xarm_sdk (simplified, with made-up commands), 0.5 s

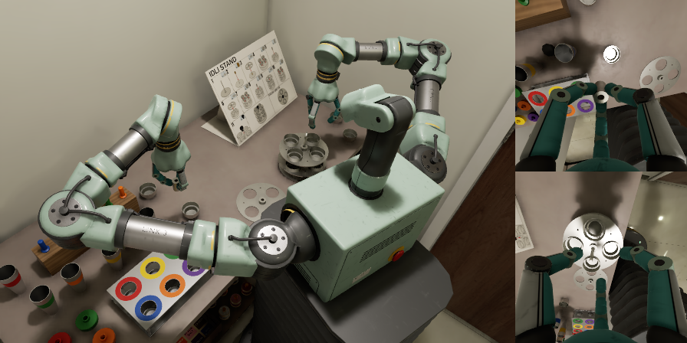R 434 -248 215, -1 0 -100, -100 7 1, 62, tips 0 -39 146, 34 19 147, -34 19 147. L 405 261 220, 9 -5 -99, 58 -81 9, 15, tips 0 15 146, 13 -8 146, -15 -8 146. Base. Camera -270 469 969, 57 -40 -72, -53 -84 4
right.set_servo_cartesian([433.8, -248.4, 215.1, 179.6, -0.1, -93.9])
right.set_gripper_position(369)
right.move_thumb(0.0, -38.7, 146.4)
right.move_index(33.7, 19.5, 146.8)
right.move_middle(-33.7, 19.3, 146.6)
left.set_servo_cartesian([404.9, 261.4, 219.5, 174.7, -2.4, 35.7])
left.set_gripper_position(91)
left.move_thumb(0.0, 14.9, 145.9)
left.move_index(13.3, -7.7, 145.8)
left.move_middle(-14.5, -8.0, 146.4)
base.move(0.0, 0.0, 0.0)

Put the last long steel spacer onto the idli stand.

right.set_servo_cartesian([433.5, -244.2, 216.1, 179.7, -0.2, -93.9])
right.set_gripper_position(367)
right.move_thumb(0.0, -38.5, 146.4)
right.move_index(33.8, 19.5, 146.7)
right.move_middle(-33.8, 19.5, 146.6)
left.set_servo_cartesian([404.7, 265.6, 218.8, 174.5, -2.3, 35.7])
left.set_gripper_position(4)
left.move_thumb(0.0, 3.9, 140.9)
left.move_index(-1.2, -0.2, 137.5)
left.move_middle(1.5, 2.9, 136.4)
base.move(2.8, -20.6, -3.2)
